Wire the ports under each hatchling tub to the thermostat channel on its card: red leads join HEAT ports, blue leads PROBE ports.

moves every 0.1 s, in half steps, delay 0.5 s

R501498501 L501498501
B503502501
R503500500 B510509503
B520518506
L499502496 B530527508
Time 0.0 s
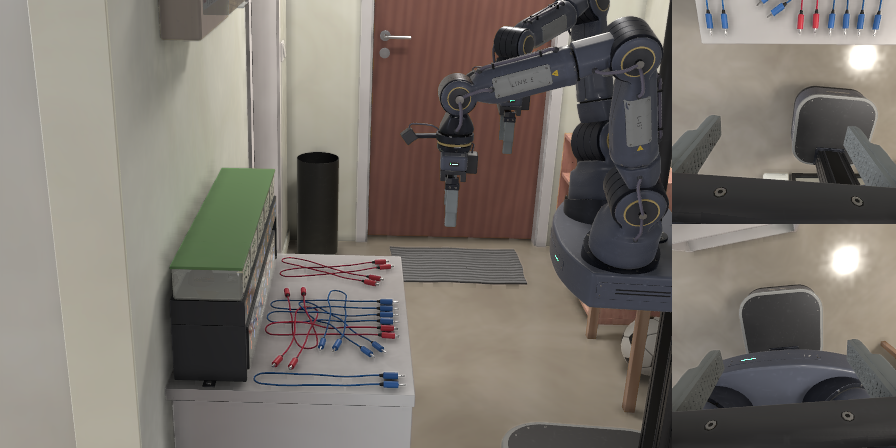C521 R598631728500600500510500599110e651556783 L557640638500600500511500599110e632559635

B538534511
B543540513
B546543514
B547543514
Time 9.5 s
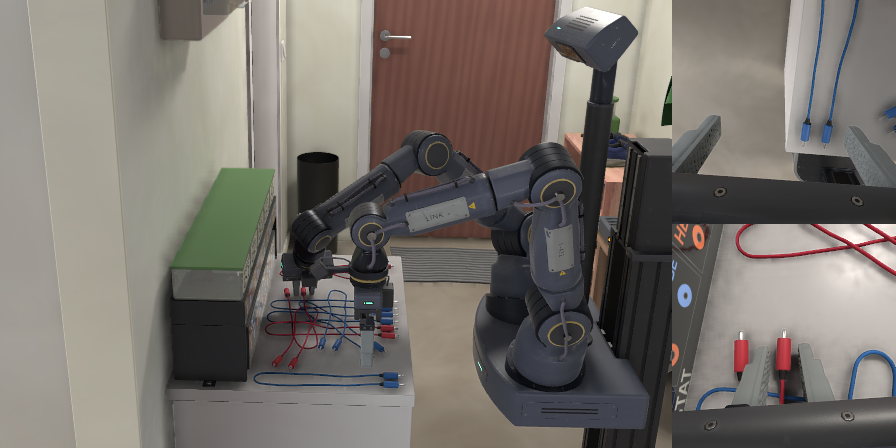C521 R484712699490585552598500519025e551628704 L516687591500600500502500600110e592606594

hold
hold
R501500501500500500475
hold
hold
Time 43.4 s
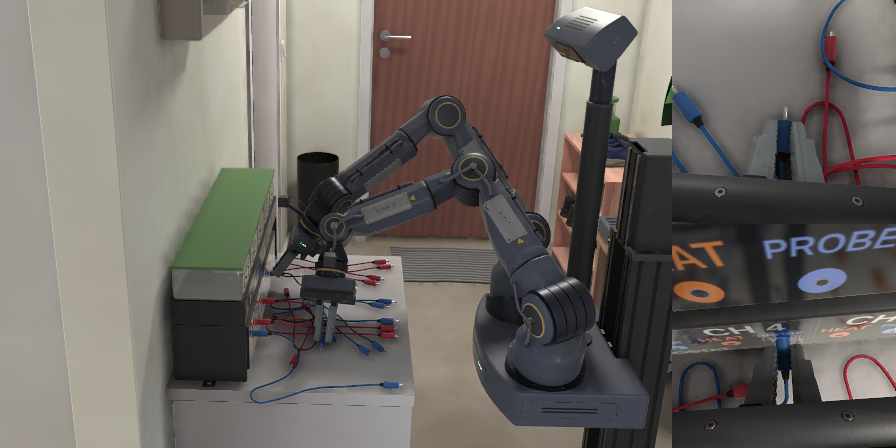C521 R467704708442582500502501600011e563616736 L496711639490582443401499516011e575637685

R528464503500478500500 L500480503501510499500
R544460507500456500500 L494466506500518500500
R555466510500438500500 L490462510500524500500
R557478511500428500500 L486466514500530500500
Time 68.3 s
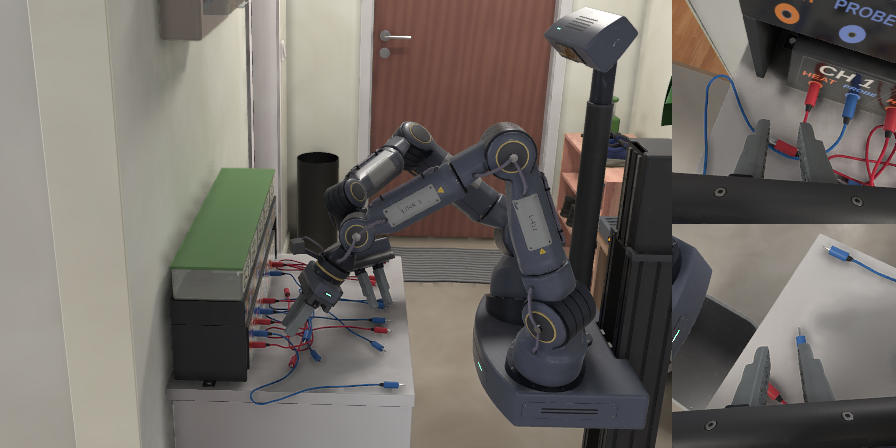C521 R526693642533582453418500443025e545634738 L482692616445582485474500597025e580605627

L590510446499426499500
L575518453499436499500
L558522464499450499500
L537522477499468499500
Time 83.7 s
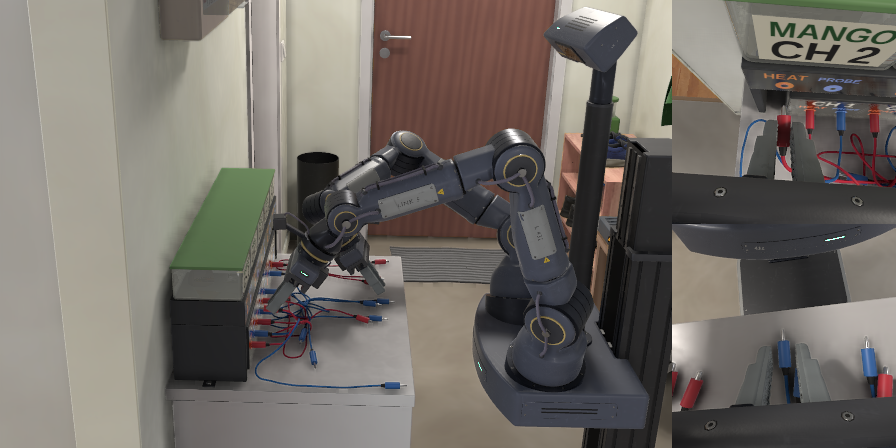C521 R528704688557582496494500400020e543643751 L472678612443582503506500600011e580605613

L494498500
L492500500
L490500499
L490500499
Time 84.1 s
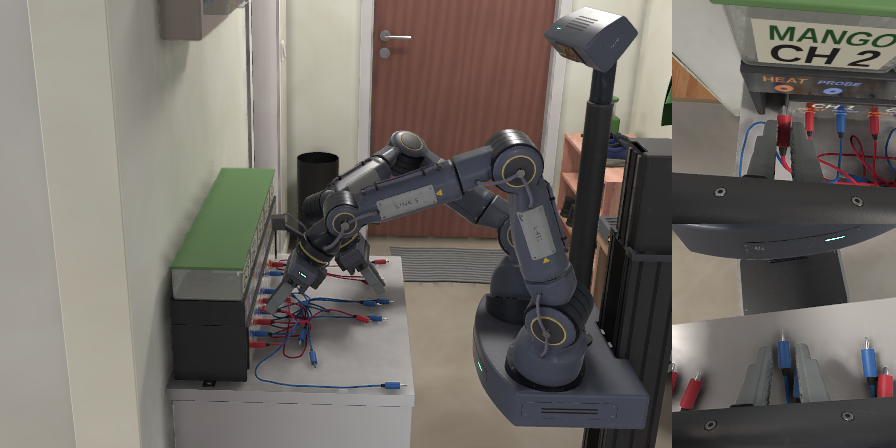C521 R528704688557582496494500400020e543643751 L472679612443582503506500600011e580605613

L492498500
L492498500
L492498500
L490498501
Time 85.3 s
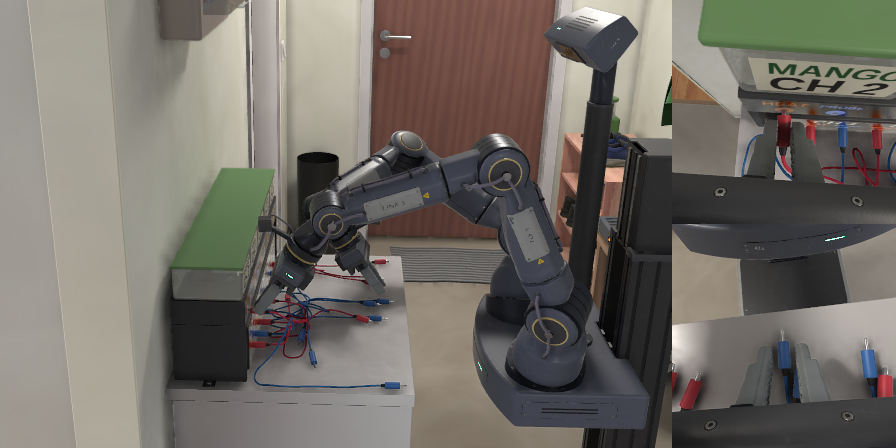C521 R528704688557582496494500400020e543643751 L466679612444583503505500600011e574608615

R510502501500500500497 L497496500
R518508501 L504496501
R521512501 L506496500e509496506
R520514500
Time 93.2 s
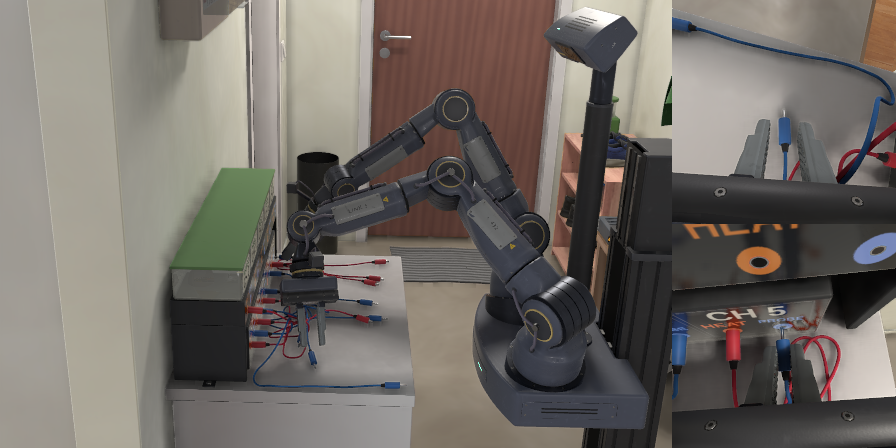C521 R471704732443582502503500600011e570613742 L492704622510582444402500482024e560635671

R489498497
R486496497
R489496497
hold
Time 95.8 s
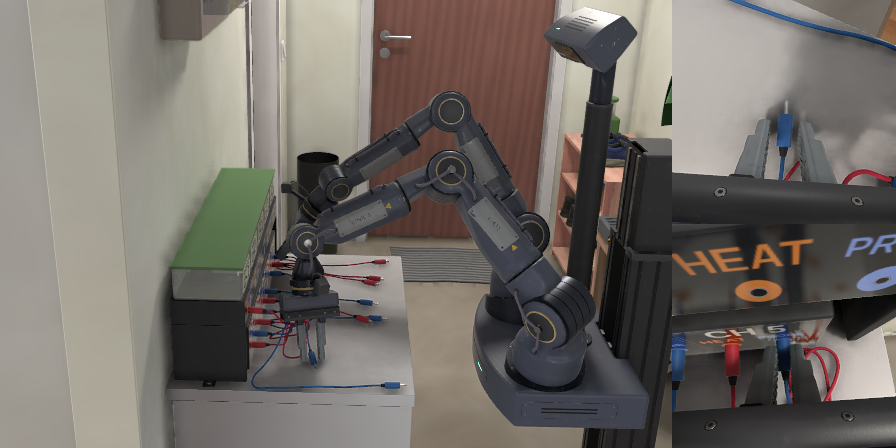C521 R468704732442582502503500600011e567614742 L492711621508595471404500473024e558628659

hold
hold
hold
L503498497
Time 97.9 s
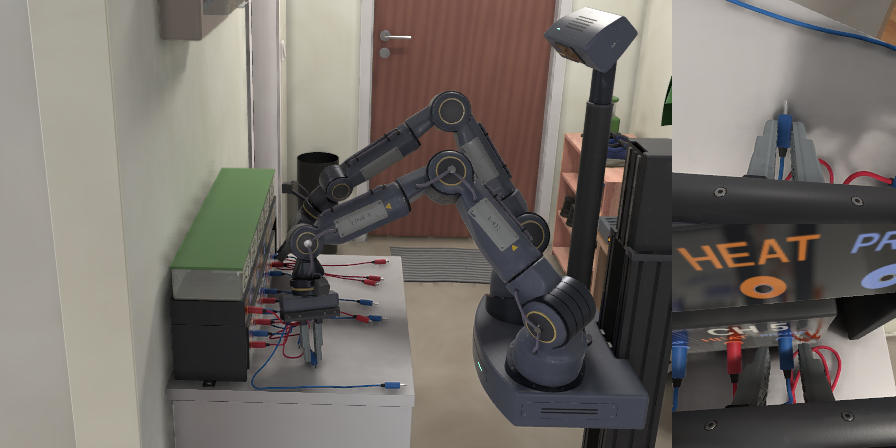C521 R468704732442582501502500600025e568614742 L492711621508595471404500473011e558628659

R568490469500410500500 L489434523493558501500
R571494469497406500500 L486442528492564500500
R571498469497404500500 L485452530490570501500
R572500467499400501500e480544551 L482458533492574503500
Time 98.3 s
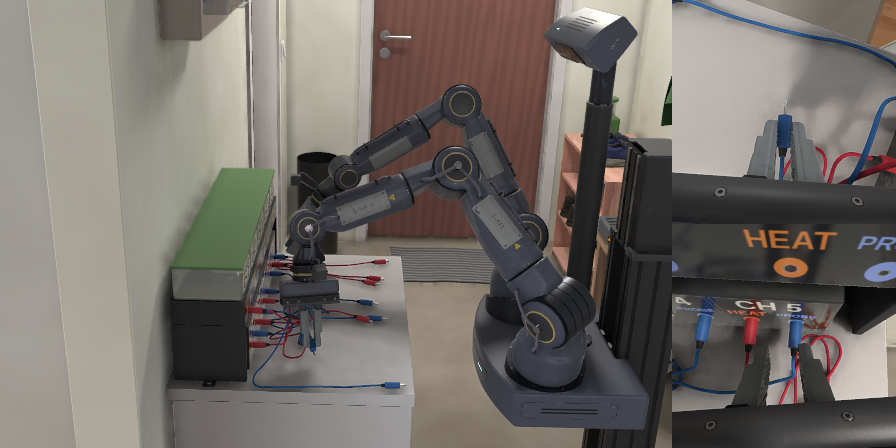C521 R475698729444582488480500598025e576612752 L491702622506595470402500481011e561625659

R571502469500400500500 L483462534492572506500
R569506473500400500500 L482466538493574507500
R565508474499402499500 L479474541494572509500
R565508474499402499500 L478476545493572510500
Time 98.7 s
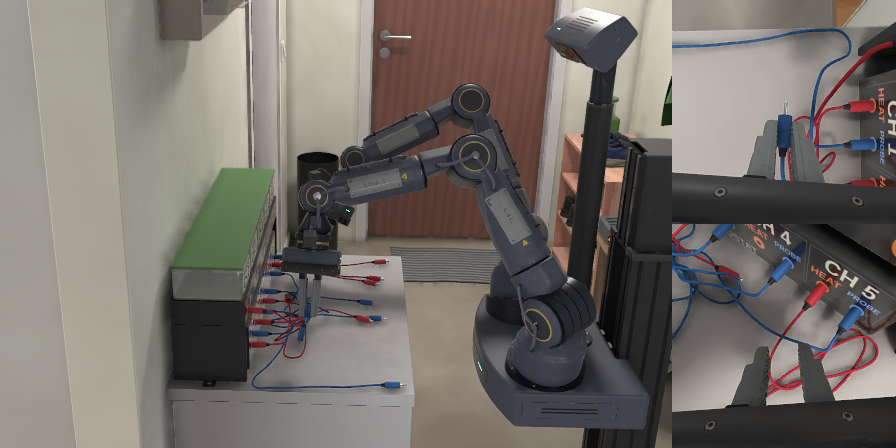C521 R489695724461582459427500568025e582617766 L489689627493594465402500520011e569618657

R561512476500404500500 L476482550493570513500
R559514477500400500500 L475488554494572514500
R549518481500408500500 L473498552497566514500
R540520486500424500500 L471506544499554513500
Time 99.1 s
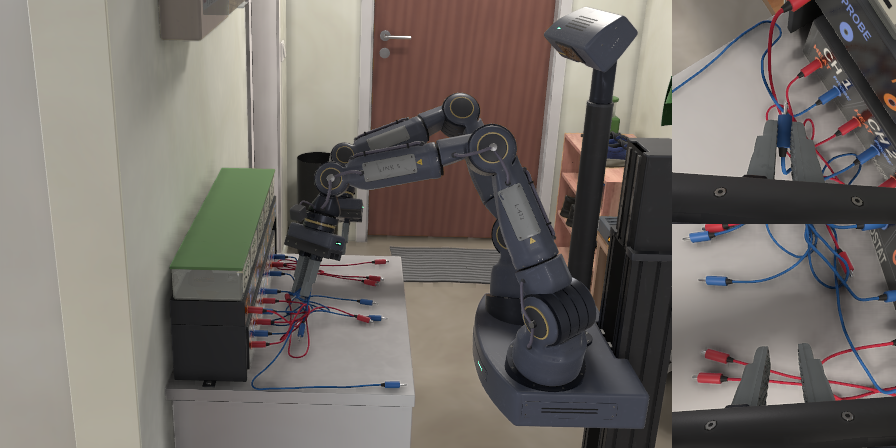C521 R503696718498582443400499503025e577625774 L484681635472591469427500568011e578611653

R531522491501444499500 L473510535499538510500
R521524493501464499500 L477512523500522506500
R511518497500482500500 L487508510501512504500
R504508499 L496504501
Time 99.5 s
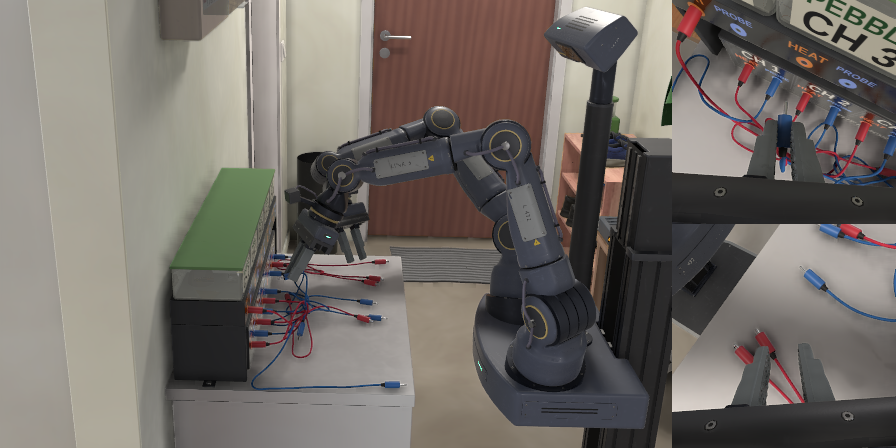C521 R516698714536582455423500436025e564634773 L479677646452586485471500596011e582606644

hold
R501498499
L501498499
L499498499
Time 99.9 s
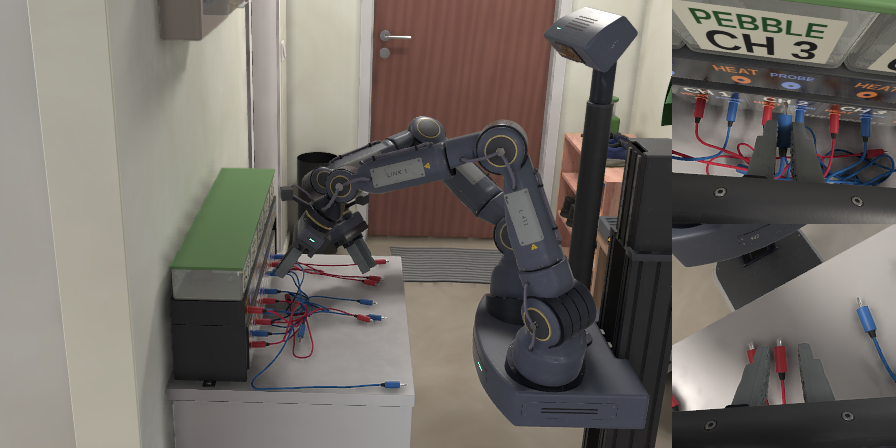C521 R523703712552582475457500410025e556639769 L473679653443582499500501600011e579606639

L494500497
L493500499
L492498500
L492496500
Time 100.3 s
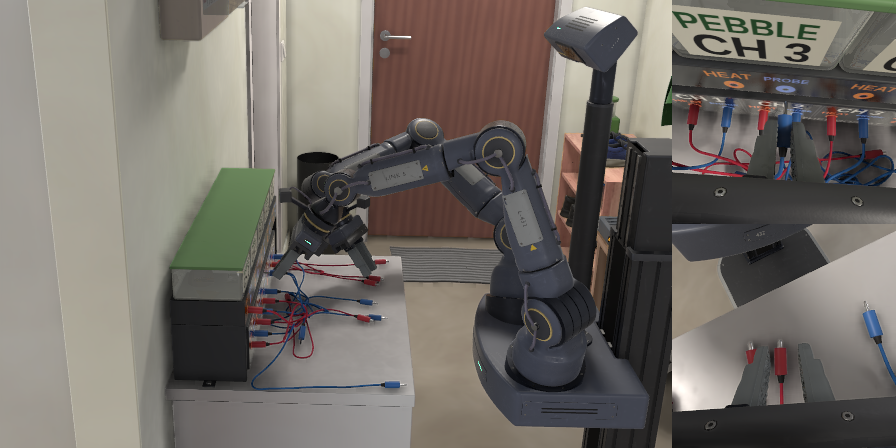C521 R523704711553582476459500409025e555639769 L472680654443582501502500600011e579607638

L490498499
L490498499
L492498500
L492500500
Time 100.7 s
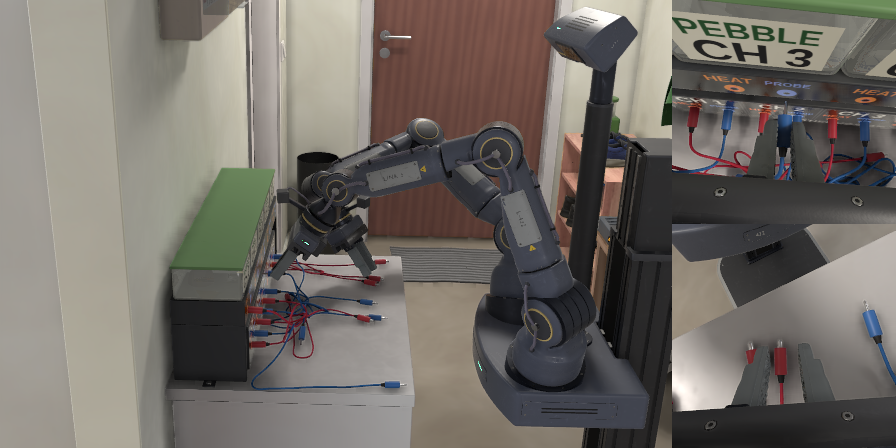C521 R523704711553582476459500409025e555639769 L471680653443582501502500600011e577607638

L489500500
L489498500
L489498500
L489498500500500500500
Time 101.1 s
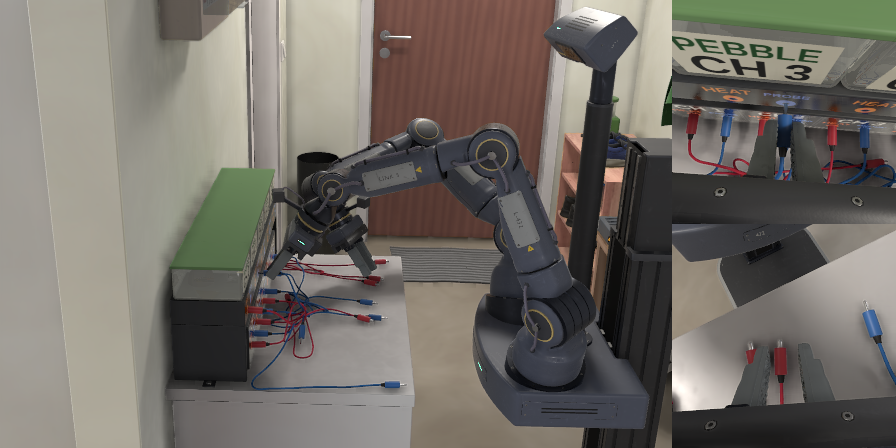C521 R523704711553582476459500409025e555639769 L468680653443582501502500600011e576608639

L489498500
L489498500
hold
hold
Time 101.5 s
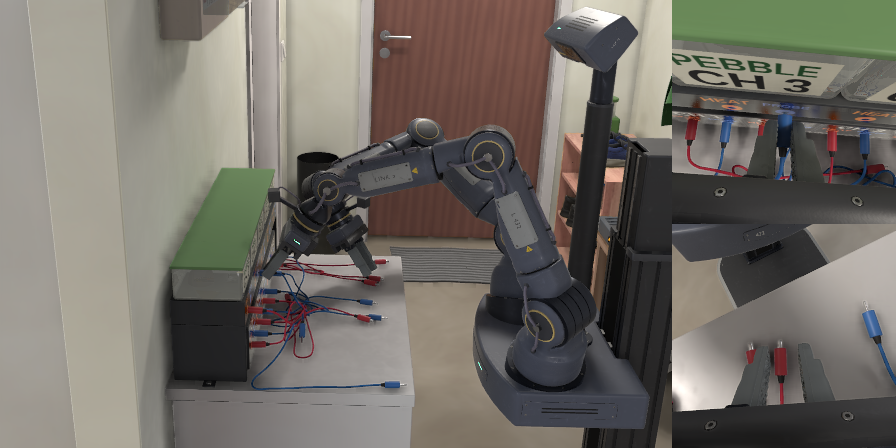C521 R523704711553582476459500409025e555639769 L466680653443582501502500600011e574609639

L489498500
R500504500500502500500
R500508500
R499510501500504500500
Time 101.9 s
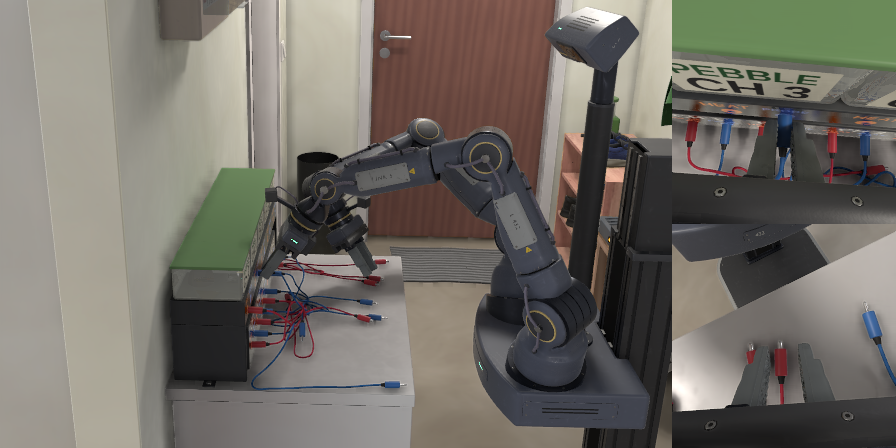C521 R523704711553582476459500409025e555639769 L466680653444583501502501600011e572610639

R499510501501504501500
R499510501501504501500
R497510500500504500500
R500510500
R500508500
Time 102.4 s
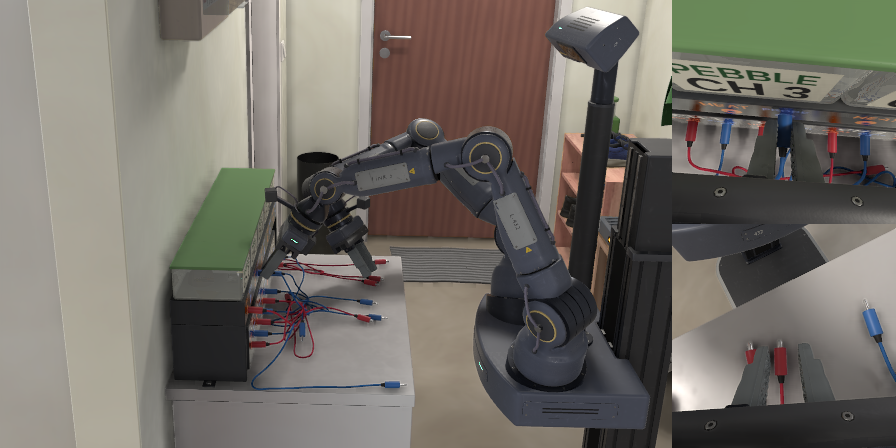C521 R523705711553582476458500409025e555640769 L466680653444583501502501600011e572610639

R500508500
R499510499
R501510499
R501510499
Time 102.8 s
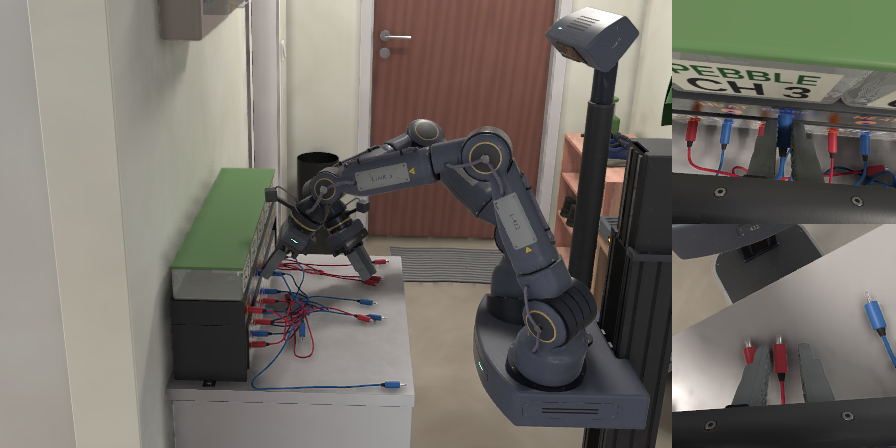C521 R522707712551582475456500410025e555641769 L466680653444583501502501600011e572610639

R501510499
R501508499
hold
hold
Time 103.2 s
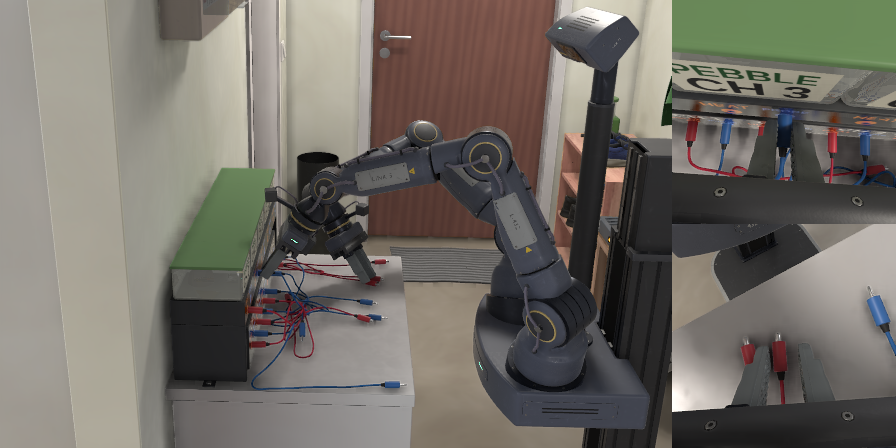C521 R522709712551582474455500411025e555641770 L466680653444583501502501600011e572610639

R500502500500500500475 L496498501
L503500500
L506500500
hold
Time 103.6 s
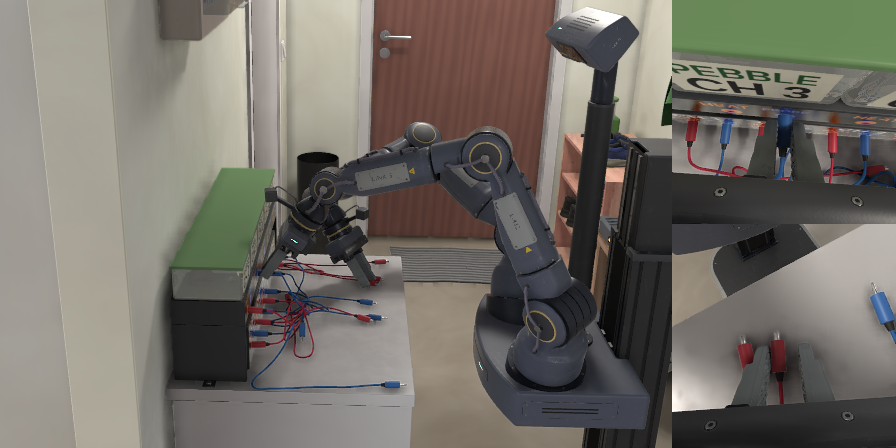C521 R522712712552582474455500411025e554642770 L466680653444583501502501600011e572610639

hold
hold
hold
hold
L506500500501500499515
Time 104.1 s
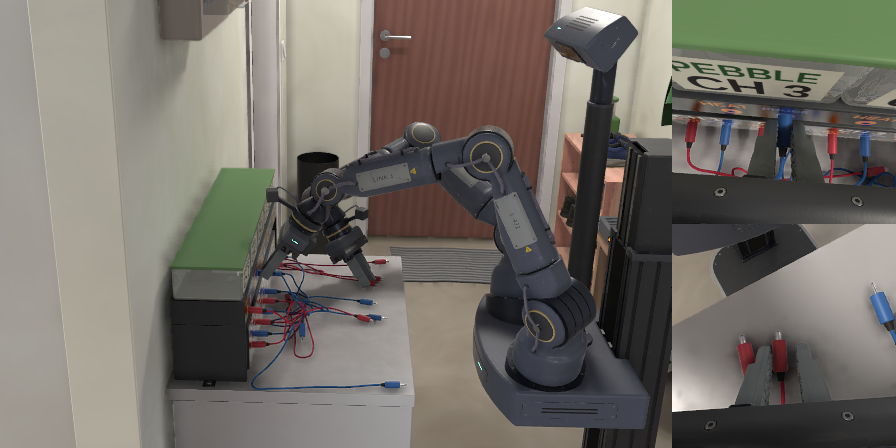C521 R522711712552581474455500411014e554642770 L466680653443582501502500600011e573609639

hold
hold
hold
hold
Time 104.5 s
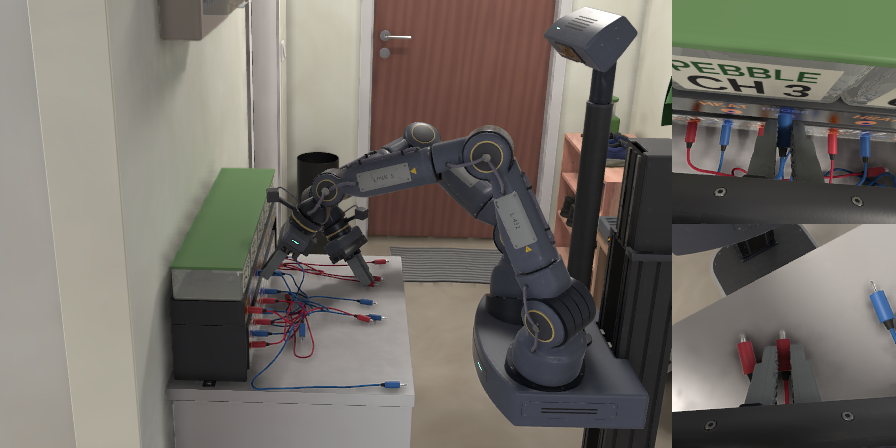C521 R522711712552581474455500411011e554642770 L466680653442582501502500600011e573609639

L501498499
R501492499501502501500 L506490497
R500476497501506501500 L513476496500502500500
R494458492500520500500 L530462487499508501500
R483446483500544500500 L551460471499516504500
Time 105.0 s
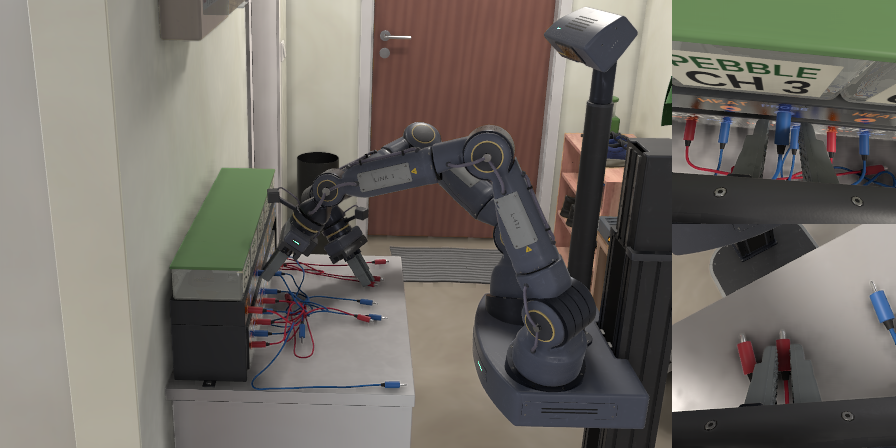C521 R522711712552581474455500411011e554642770 L466680654443582501502500600026e574609639

R470444479500568500500 L568476452501528507500
R462456473500586500500 L576510435503538508500
R456470473500592500500 L570542429503540511500
R455478475500592500500 L562564437503536511500
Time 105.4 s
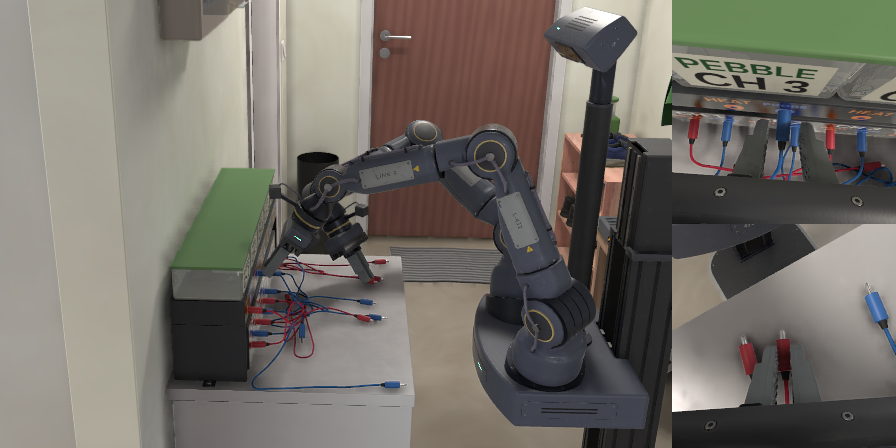C521 R522709712550582473452500412011e555641770 L468677653443582502503500600026e575608638

R453486479500590500500 L548576452503530508500
R450490479500594500500 L531582466501520504500
R446494480500598500500 L520578477501512501500
R443496480501600501500 L510562490501506501500
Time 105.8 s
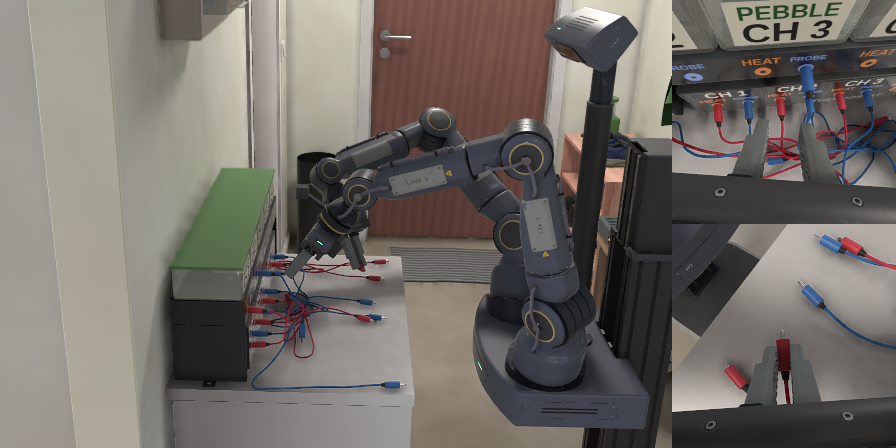C521 R515699707530582451415500448011e563633771 L482676643440579515525500597026e587602621

R443500483501594501500 L504538496
R449502486501586501500 L503516497
R453506488500580500500
R455508489501576501500 L503500500
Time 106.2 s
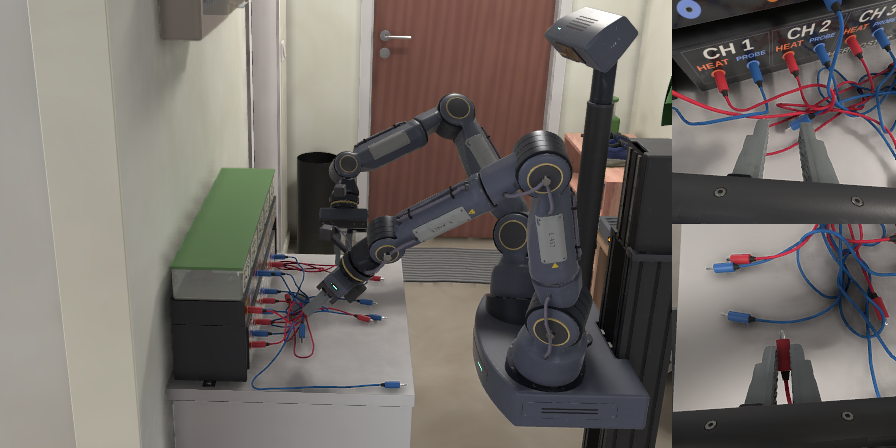C521 R505696702493582443401501513011e574623770 L490692634440575528542500591026e590604604

R455512489501576501500
R453512490500572500500
R446516492501568501500
R441522495501562501500
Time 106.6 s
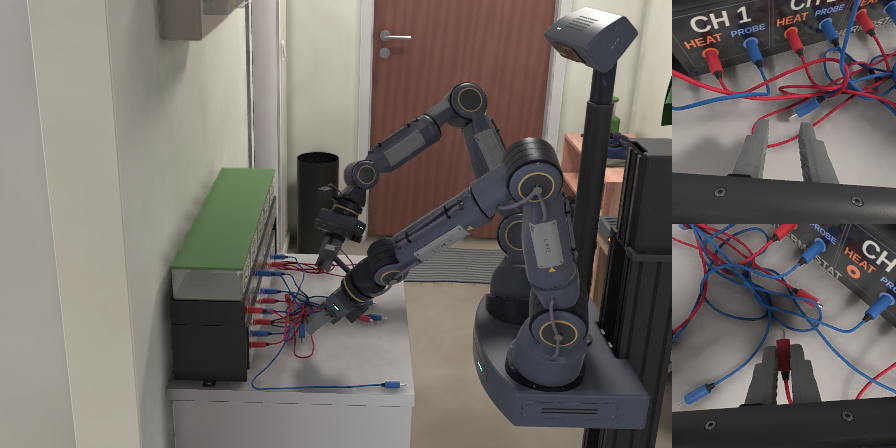C521 R493697699460582460430500571011e578614758 L491699633440574529544500590026e586606600

R448520496501542501500
R462518499501522501500
R482512502501508501500
R496504501
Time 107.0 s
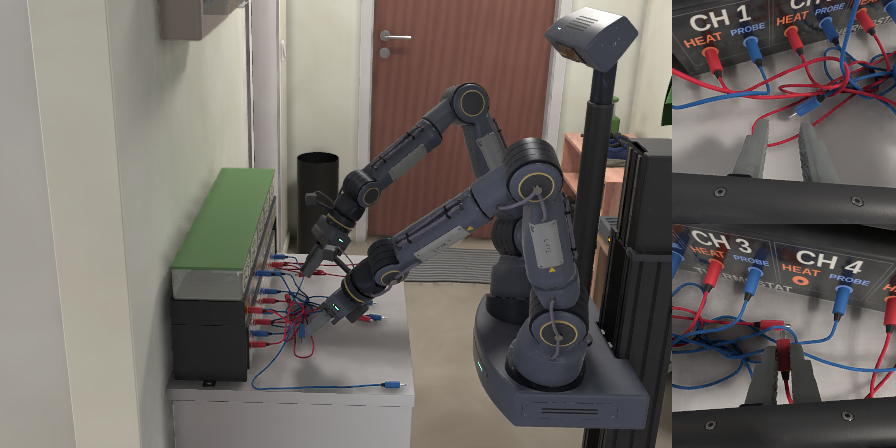C521 R483699696445582486476501597011e575608737 L491699633440574529544500590026e585606600

hold
hold
hold
hold
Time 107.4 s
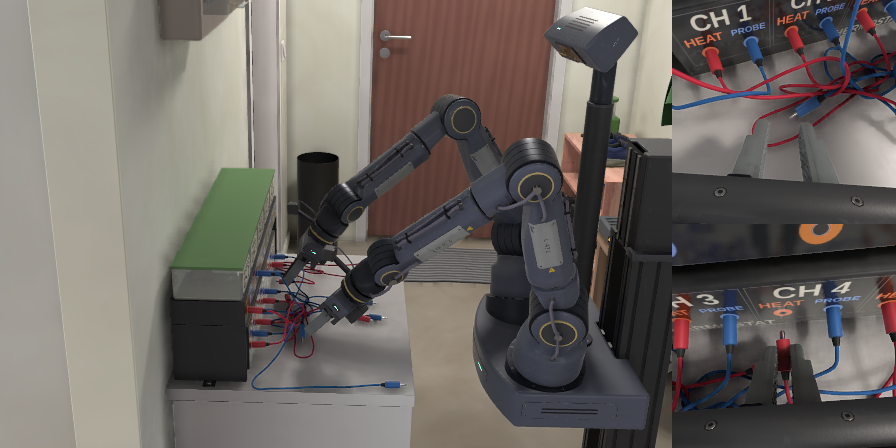C521 R473704695443582501502500600011e568612719 L491699633440575529544500590026e585606600

L501498501
R503498503 L500498503
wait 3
R499498501
R496498501
R493498501
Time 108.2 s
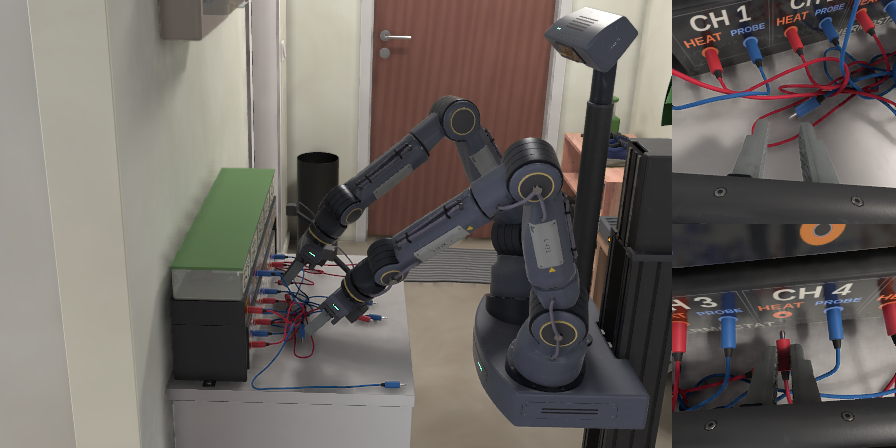C521 R473704695443582502502500600011e567612718 L491699633440575529544500590026e585606600

R490498501
R490498501
R490498501
R493498501
R490498501
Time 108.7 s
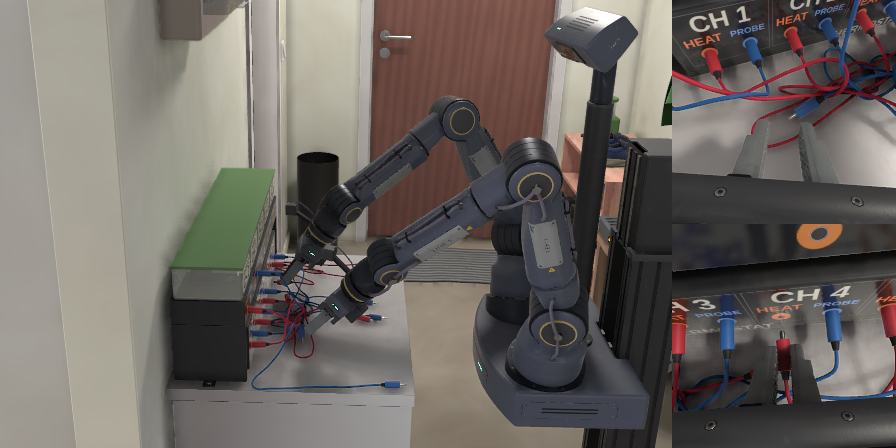C521 R472704696443582502502500600011e567612718 L491699633440575529544500590026e585606600

R490498501
R490498501
R490498501
R487498501
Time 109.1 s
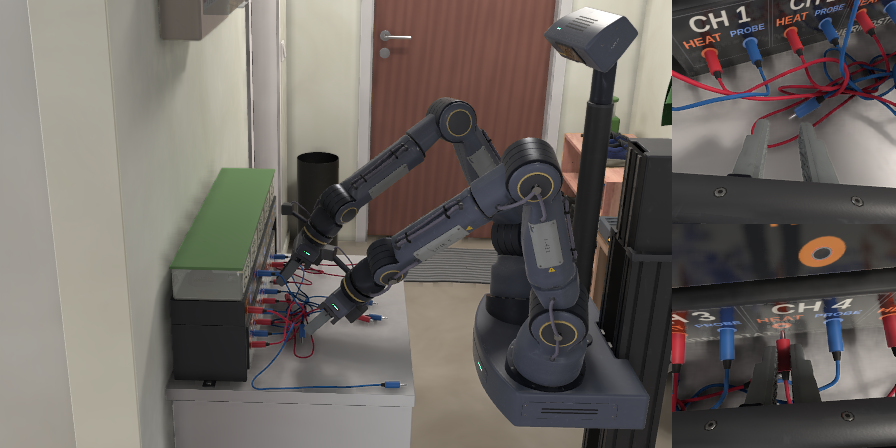C521 R470704696443582502502500600011e565613718 L491699633440575529544500590026e585606600

R487498501
R487498501
R486498503
hold
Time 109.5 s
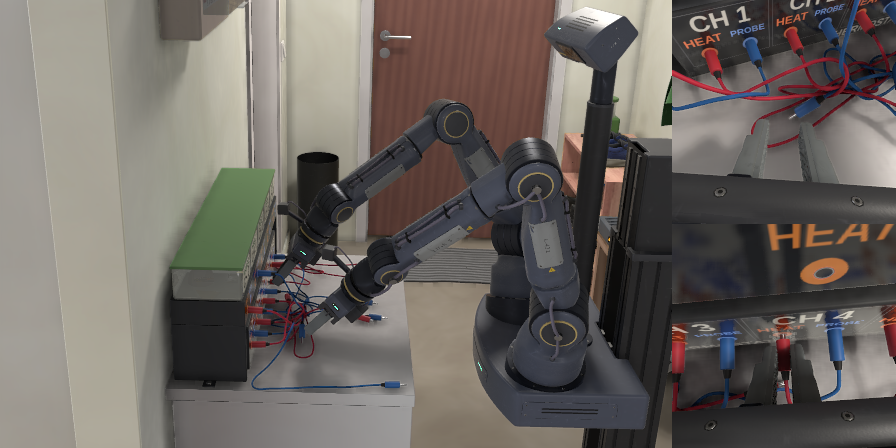C521 R468704696443582502502500600011e564614718 L491699633440574529544500590026e585606600

hold
R496498501
R506500500
R507500501
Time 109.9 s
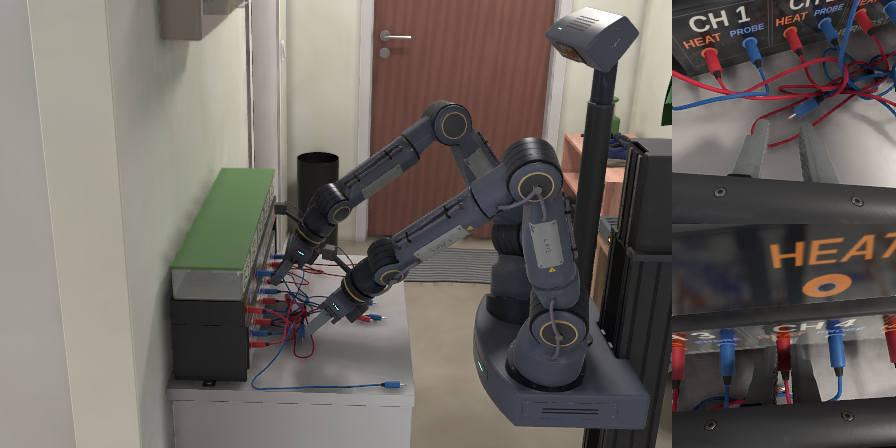C521 R467704696443582502502499600011e563615719 L491699633440574529544500590026e585606601

hold
hold
R506500500499500499514
hold
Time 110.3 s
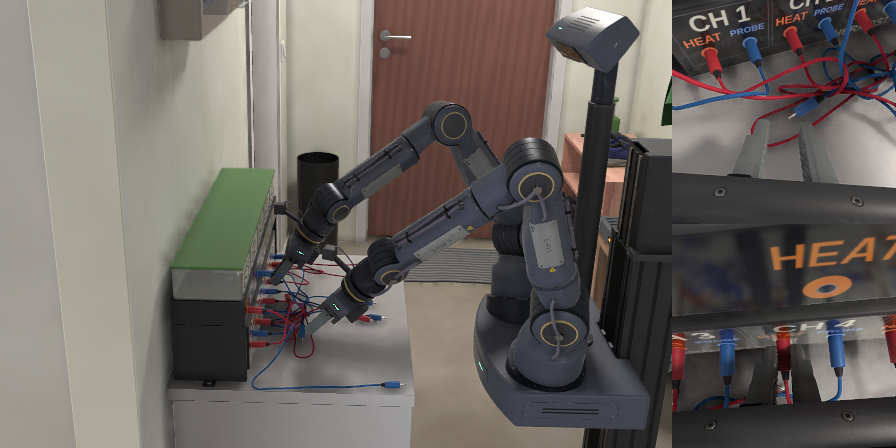C521 R467704696444583502502500600011e563615719 L491699633440575529544500590026e585606601

hold
hold
hold
hold
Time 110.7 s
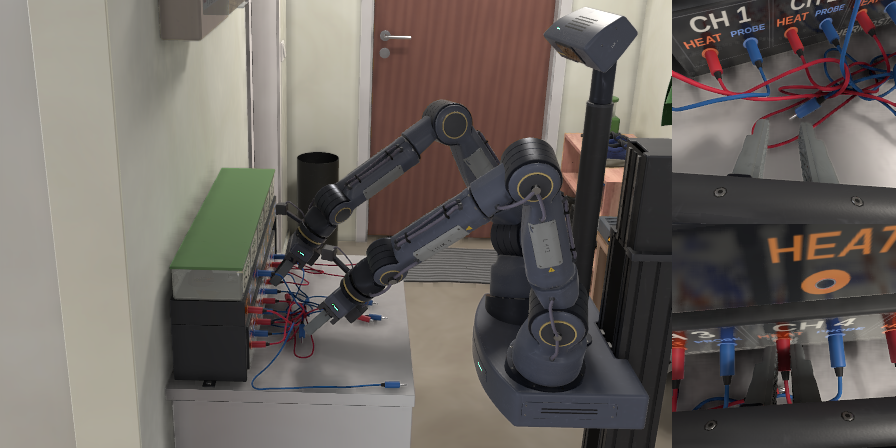C521 R467704696442582501502500600011e564614718 L491699633440575529544500590026e585606600

R507490501500498500500 L503500500499494499496
R516478501500494500500 L504500499497484494500
R525470506500484500500 L507498499496472490500
R534472508500470500500 L507498499496462487500
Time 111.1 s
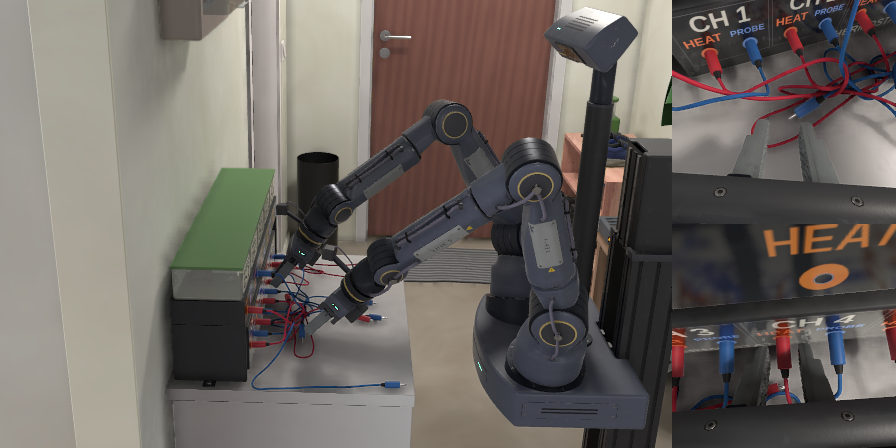C521 R467704696443582501502500600025e564614718 L491699633440574529544500590026e585606600

R538476510500460500500 L507498496496458484500e505488598
R547480510500448500500 L508498494497448480500e503494610
R554484511500436500500 L511500491498436476500e499504626
R559488517500424500500 L514500494500426475500e495516636
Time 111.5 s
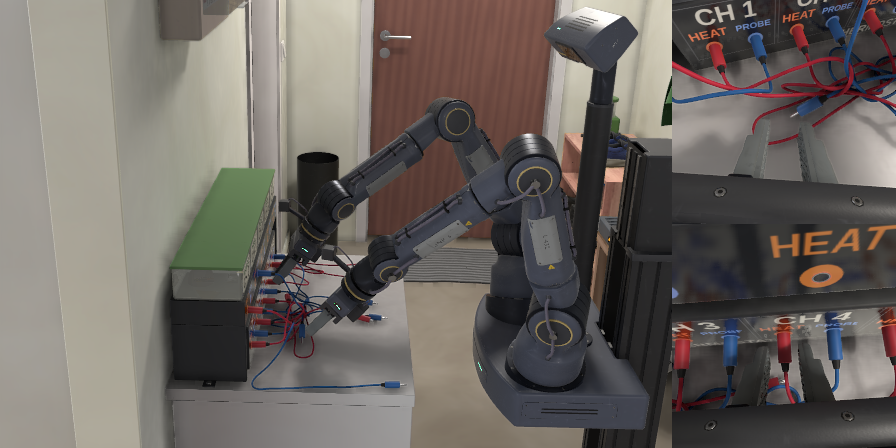C521 R469701696443582499499500600025e565613720 L491700633440577524537500593022e586605604

R561492518500420500500 L516500496503422475500e486528619
R562496517500416500500 L517502497508420475500e475534596
R567496518499410499500 L518504498514418474500
R568498519499408499500 L517506500518416476500
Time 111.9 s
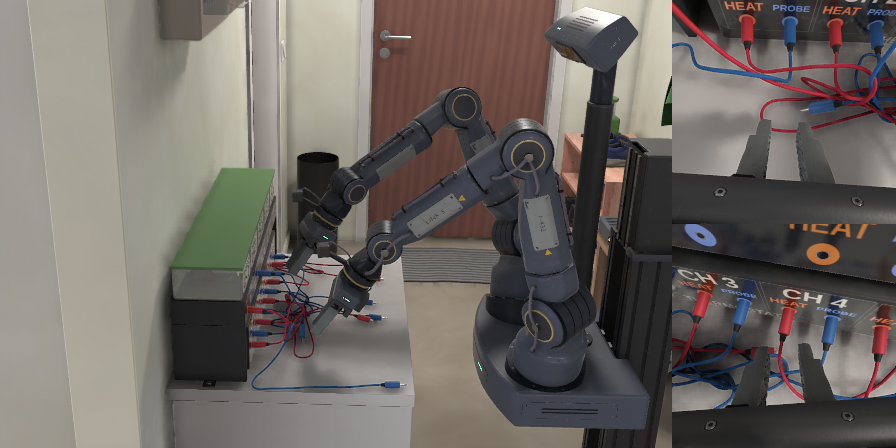C521 R478697697446582481467500594025e571611736 L493700631447584503503499600022e587602623

R569502521499406499500 L513510501521414479500
R567504521499406499500 L510514504524414481500
R567506524499406499500e465554536 L506518506527414487500
R565506525499406499500 L499518507527416490500
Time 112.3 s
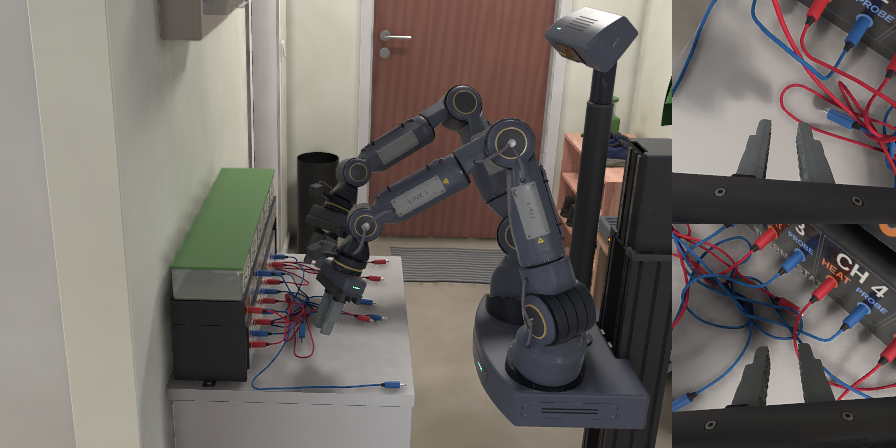C521 R490696702465582455421499561025e575616759 L496700631468593482449500586022e584607648

R562508528500406500500 L483518511527426496500
R558510529501406499500 L468518513524442498500
R555514529501406499500 L460512512514468500500
R551516531501408499500 L459506510507488501500
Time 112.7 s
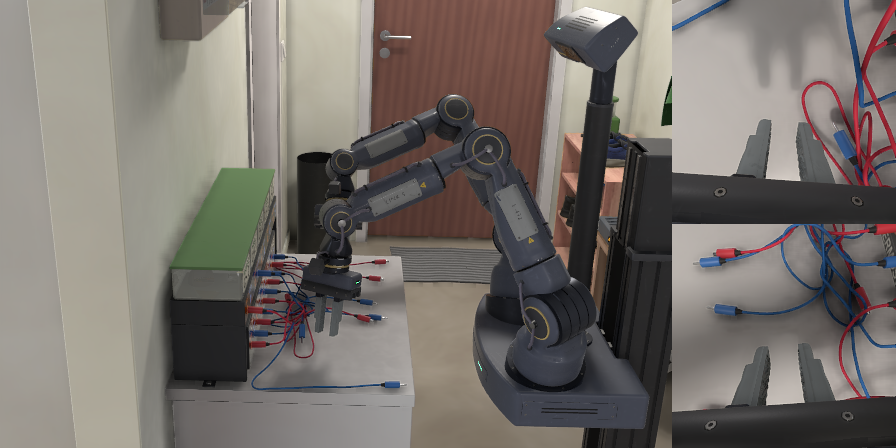C521 R506696708505582443401499490025e572627772 L498703632496599488405500533022e572616656

R545518528501420499500 L469500509
R535520524501434499500 L483498503
R526522517501454499500 L493498501
R514520508500472500500
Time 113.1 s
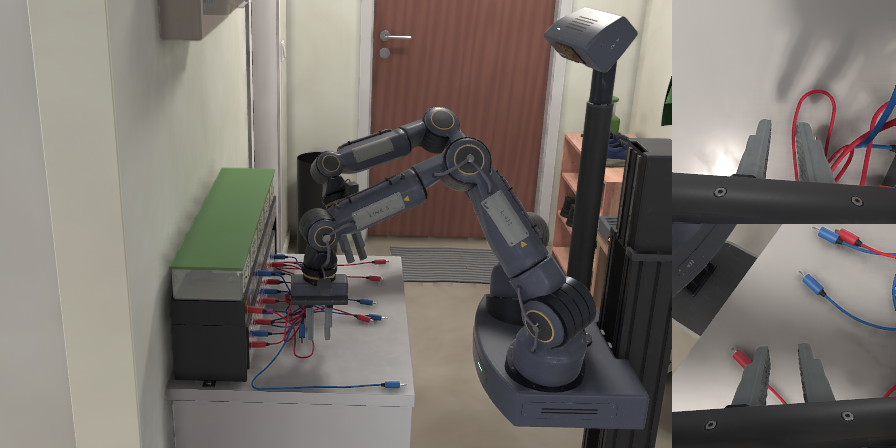C521 R516698713536582456423499436025e566633774 L493706634500600502400501492022e565620655

R507512504
R503504500500496500500
hold
hold
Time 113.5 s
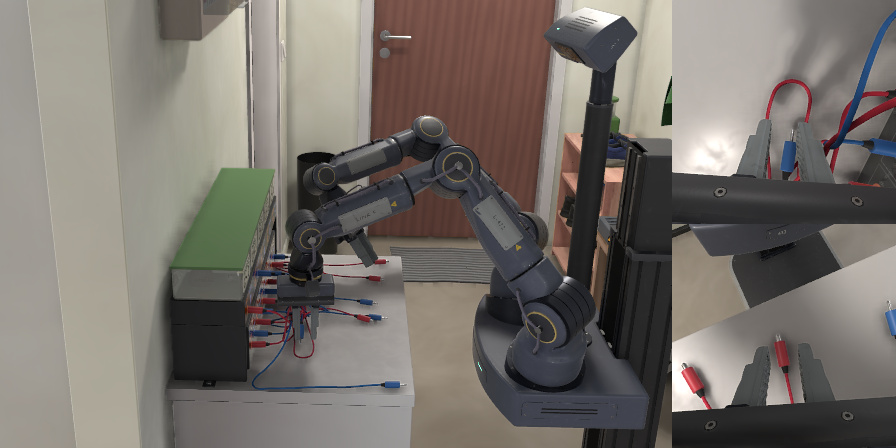C521 R525702719554582481468500405025e559638771 L487707636500600504401500490022e560623654

hold
hold
L501500496
R503498497
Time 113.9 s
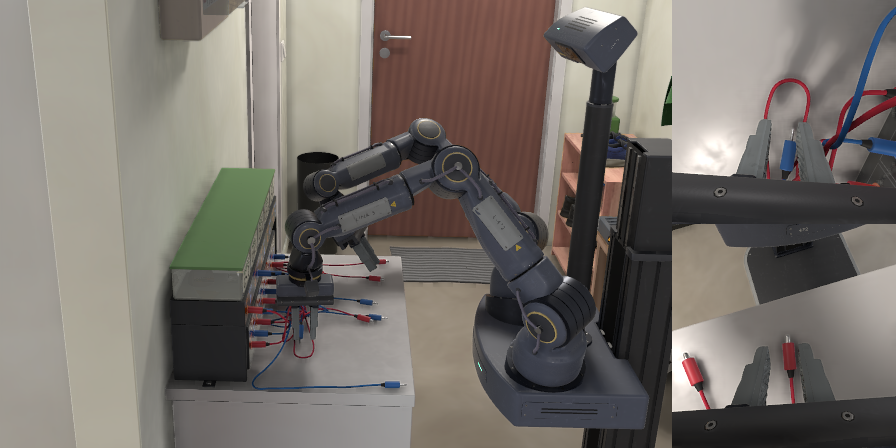C521 R526704720556582486476500403025e557640771 L487707636500600504400500490022e559624654

hold
L501498499
R501498499
hold
L497498500500504500500
L489498503500510500500
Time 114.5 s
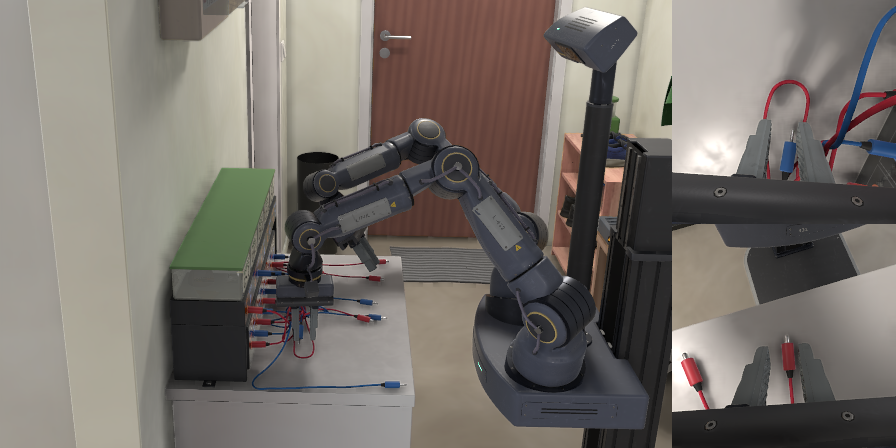C521 R526704720556582486476500403025e557640771 L487707635500600504400500490022e559624653

L487500510500510500500
L492500517500508500500e490512510
L497500523e496510513
L500500525500504500500e499506513
L504500524e501504510
L503498520e501504510
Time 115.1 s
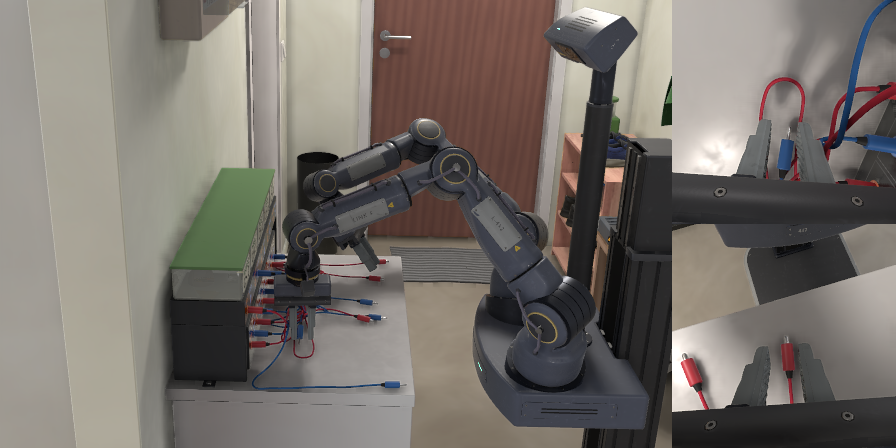C521 R526704720556582486476500403025e557640771 L485707636500600503400500495022e558624653

L503500511
hold
hold
L501498499501500501478
